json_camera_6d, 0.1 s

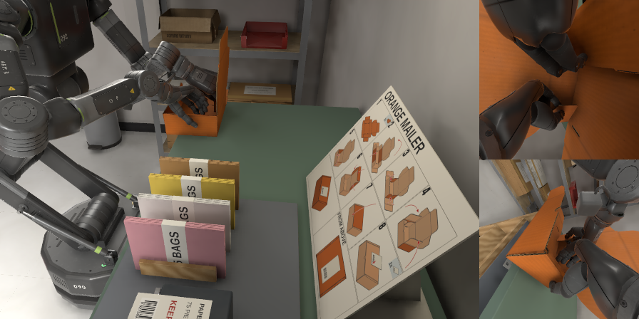R -134 -128 1074, 59 67 45, 17 -65 75, 44, tips 13 16 124, 21 74 125, 4 77 125, -12 75 122, -28 77 109. L -78 -201 1191, 36 40 84, -84 -26 48, 0, tips 13 -41 122, 17 -52 123, 7 -45 62, -10 -43 56, -22 -41 51. Base. Camera 1370, 1 -83 -56
{"right": {"position": [-0.134, -0.128, 1.074], "rotation": [-0.791, 0.364, 0.491, 0.165, -0.646, 0.745], "gripper": 0.044, "thumb": [0.013, 0.016, 0.124], "index": [0.021, 0.074, 0.125], "middle": [0.004, 0.077, 0.125], "ring": [-0.012, 0.075, 0.122], "little": [-0.028, 0.077, 0.109]}, "left": {"position": [-0.078, -0.201, 1.191], "rotation": [-0.414, 0.877, -0.245, -0.836, -0.260, 0.483], "gripper": 0.000, "thumb": [0.013, -0.041, 0.122], "index": [0.017, -0.052, 0.123], "middle": [0.007, -0.045, 0.062], "ring": [-0.010, -0.043, 0.056], "little": [-0.022, -0.041, 0.051]}, "base": [0.000, 0.000, 0.000]}

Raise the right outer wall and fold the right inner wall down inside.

{"right": {"position": [-0.131, -0.118, 1.078], "rotation": [-0.855, 0.372, 0.361, 0.093, -0.575, 0.813], "gripper": 0.020, "thumb": [0.016, 0.038, 0.120], "index": [0.021, 0.064, 0.123], "middle": [0.004, 0.072, 0.124], "ring": [-0.012, 0.071, 0.122], "little": [-0.028, 0.073, 0.109]}, "left": {"position": [-0.080, -0.193, 1.196], "rotation": [-0.429, 0.870, -0.244, -0.835, -0.279, 0.475], "gripper": 0.000, "thumb": [0.020, -0.069, 0.107], "index": [0.023, -0.024, 0.106], "middle": [0.007, -0.045, 0.063], "ring": [-0.011, -0.043, 0.055], "little": [-0.022, -0.041, 0.051]}, "base": [0.000, 0.000, 0.000]}
